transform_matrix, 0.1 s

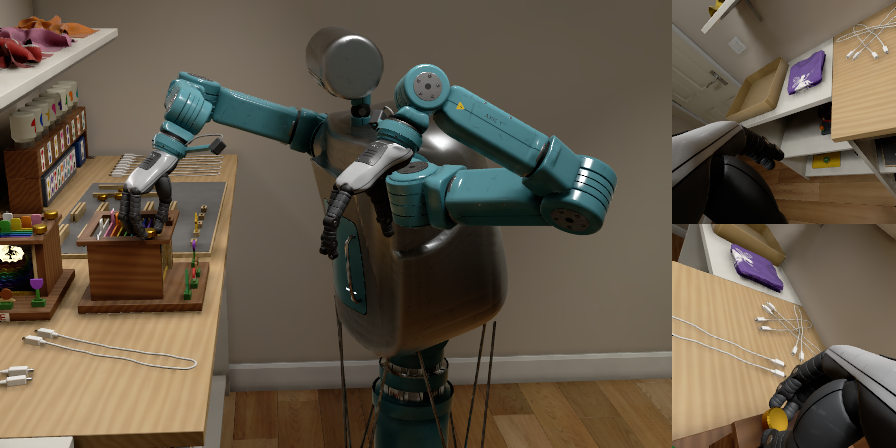R 537 42 153, -1 0 -100, 90 43 -1, 17, tips 14 32 123, 24 64 125, 6 64 124. L 297 469 246, 0 0 -100, -91 -42 0, 96, tips 15 12 123, 21 -106 124, 4 -106 125. Base. Camera 705 1598 638, -30 -91 -30, -95 31 1
right matrix: -0.430 0.903 -0.008 0.537 0.903 0.430 -0.003 0.042 0.001 -0.009 -1.000 0.153; gripper: 0.017; thumb: 0.014 0.032 0.123; index: 0.024 0.064 0.125; middle: 0.006 0.064 0.124
left matrix: 0.423 -0.906 -0.002 0.297 -0.906 -0.423 -0.001 0.469 0.000 0.002 -1.000 0.246; gripper: 0.096; thumb: 0.015 0.012 0.123; index: 0.021 -0.106 0.124; middle: 0.004 -0.106 0.125
base: 0.000 0.000 0.000

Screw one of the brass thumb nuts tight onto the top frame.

right matrix: 0.027 1.000 -0.009 0.538 1.000 -0.027 0.001 0.043 0.001 -0.009 -1.000 0.154; gripper: 0.002; thumb: 0.017 0.047 0.118; index: 0.023 0.058 0.123; middle: 0.006 0.057 0.121
left matrix: 0.422 -0.906 -0.002 0.297 -0.906 -0.422 -0.002 0.469 0.001 0.002 -1.000 0.246
